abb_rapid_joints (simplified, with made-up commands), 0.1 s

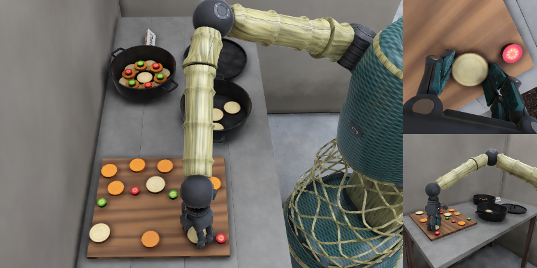R joints 114 14 55 92 -65 -63 51, 766 53 837, 0 0 -100, -22 98 0, 61. Torso joints 538. Base. Camera 993 575 1993, -26 -57 -78, -91 42 0
MoveAbsJ [113.9,14.4,55.0,91.9,-65.1,-63.2,51.5], v10, fine, tool0;
g_MoveTo 61.1;
Set_torso [538.2];
Set_base [0.0,0.0,0.0];

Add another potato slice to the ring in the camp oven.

MoveAbsJ [115.1,14.7,55.2,92.1,-64.1,-64.0,51.1], v60, fine, tool0;
g_MoveTo 60.8;
Set_base [0.1,0.0,0.0];
